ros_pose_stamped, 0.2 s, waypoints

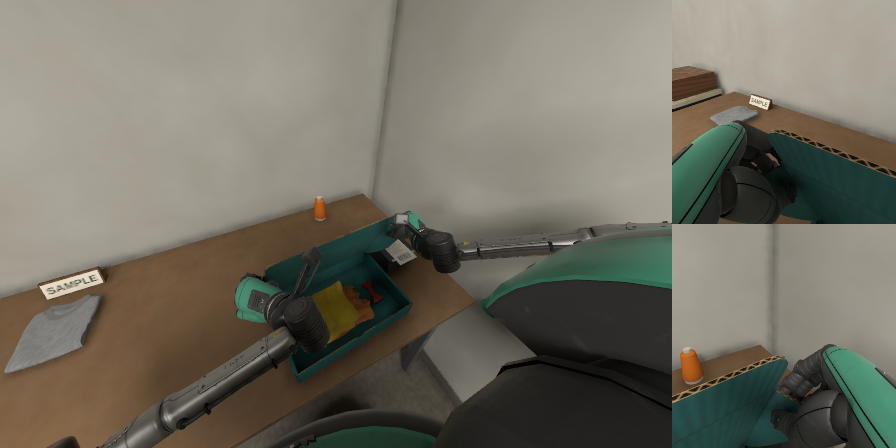R 438 -384 240, 60 22 -77, 59 -77 25, 3, tips 14 42 123, 19 64 124, 5 56 124, -13 58 121, -28 53 109. L 416 -15 237, 62 -14 -77, -50 -83 -25, 3, tips 16 -43 123, 27 -64 126, 4 -59 126, -13 -62 120, -27 -50 109. Base. Head -26 41. Camera 78 -36 689, 67 -33 -66, -43 -90 0
right_pose: {position: {x: 0.4377, y: -0.3840, z: 0.2397}, orientation: {x: 0.875, y: 0.341, z: 0.342, w: 0.007}}
right_gripper: {position: 0.0029}
right_thumb: {thumb_x: 0.0144, thumb_y: 0.0419, thumb_z: 0.1229}
right_index: {index_x: 0.0189, index_y: 0.0641, index_z: 0.1239}
right_middle: {middle_x: 0.0052, middle_y: 0.0555, middle_z: 0.1244}
right_ring: {ring_x: -0.0130, ring_y: 0.0576, ring_z: 0.1211}
right_little: {little_x: -0.0278, little_y: 0.0530, little_z: 0.1093}
left_pose: {position: {x: 0.4164, y: -0.0148, z: 0.2368}, orientation: {x: -0.894, y: 0.292, z: -0.337, w: 0.031}}
left_gripper: {position: 0.0032}
left_thumb: {thumb_x: 0.0156, thumb_y: -0.0434, thumb_z: 0.1225}
left_index: {index_x: 0.0269, index_y: -0.0644, index_z: 0.1260}
left_middle: {middle_x: 0.0045, middle_y: -0.0589, middle_z: 0.1259}
left_ring: {ring_x: -0.0129, ring_y: -0.0617, ring_z: 0.1204}
left_little: {little_x: -0.0272, little_y: -0.0498, little_z: 0.1091}
base: {forward: 0.0000, left: 0.0000, turn_left: 0.000}
head: {pan: -0.449, tilt: 0.719}

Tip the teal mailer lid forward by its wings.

right_pose: {position: {x: 0.4369, y: -0.3860, z: 0.2383}, orientation: {x: 0.878, y: 0.337, z: 0.341, w: 0.008}}
right_gripper: {position: 0.0000}
right_thumb: {thumb_x: 0.0171, thumb_y: 0.0638, thumb_z: 0.1125}
right_index: {index_x: 0.0188, index_y: 0.0649, index_z: 0.1240}
right_middle: {middle_x: 0.0051, middle_y: 0.0449, middle_z: 0.1189}
right_ring: {ring_x: -0.0120, ring_y: 0.0496, ring_z: 0.1174}
right_little: {little_x: -0.0274, little_y: 0.0537, little_z: 0.1093}
left_pose: {position: {x: 0.4151, y: -0.0154, z: 0.2365}, orientation: {x: -0.895, y: 0.289, z: -0.338, w: 0.029}}
left_gripper: {position: 0.0000}
left_thumb: {thumb_x: 0.0188, thumb_y: -0.0625, thumb_z: 0.1132}
left_index: {index_x: 0.0270, index_y: -0.0645, index_z: 0.1260}
left_middle: {middle_x: 0.0046, middle_y: -0.0545, middle_z: 0.1242}
left_ring: {ring_x: -0.0121, ring_y: -0.0535, ring_z: 0.1177}
left_little: {little_x: -0.0272, little_y: -0.0501, little_z: 0.1092}
base: {forward: 0.0000, left: -0.0001, turn_left: 0.000}
